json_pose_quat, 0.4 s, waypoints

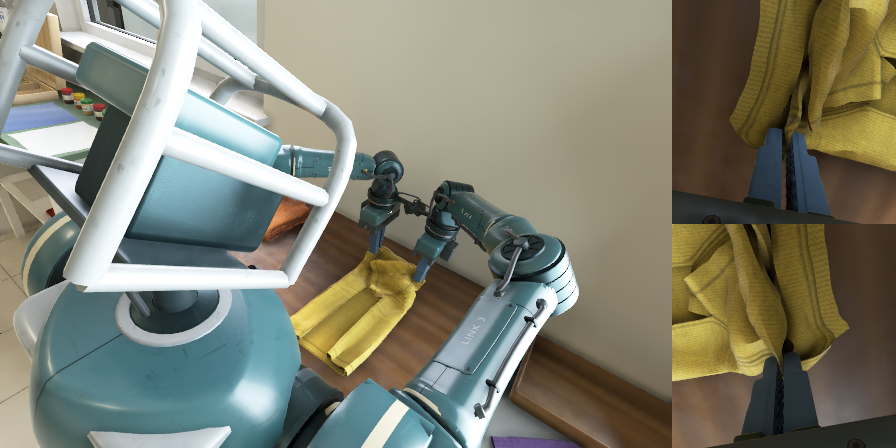R 566 -67 64, -6 7 -100, 100 1 -6, 3. L 573 59 69, 0 -7 -100, -100 -1 0, 6. Base. Camera -99 -248 614, 70 45 -56, 60 -79 12
{"right": {"position": [0.566, -0.067, 0.064], "rotation": [0.045, -0.702, -0.711, -0.005], "gripper": 0.003}, "left": {"position": [0.573, 0.059, 0.069], "rotation": [0.026, 0.710, -0.703, 0.026], "gripper": 0.006}, "base": [0.000, 0.000, 0.000]}

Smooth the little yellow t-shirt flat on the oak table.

{"right": {"position": [0.533, -0.067, 0.100], "rotation": [0.027, -0.701, -0.712, -0.019], "gripper": 0.006}, "left": {"position": [0.542, 0.060, 0.103], "rotation": [0.027, 0.710, -0.703, 0.026], "gripper": 0.007}}
